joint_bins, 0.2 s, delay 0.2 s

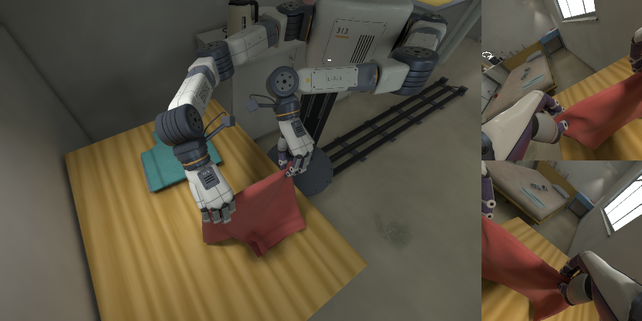R joints 84 38 -71 45 101 -69 -43, 733 -319 208, 2 2 -100, 70 72 3, 2, tips 11 45 121, 19 61 126, 2 64 126, -13 56 122, -28 57 109. L joints 95 -21 -95 56 59 -101 122, 589 -175 210, 16 -9 -98, -70 -71 -5, 0, tips 19 -45 121, 21 -63 127, 4 -58 125, -12 -50 120, -28 -55 110. Torso joints 640. Base. Camera 965 -236 706, -61 -10 -79, -18 98 1

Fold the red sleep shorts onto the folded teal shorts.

128 128 128 127 128 128 128 0 128 128 128 128 128 128 128 128 128 128 128 128 128 128 128 128 127 128 126 128 129 127 0 128 128 128 128 128 128 128 128 128 128 128 128 128 128 128 144 128 128 128
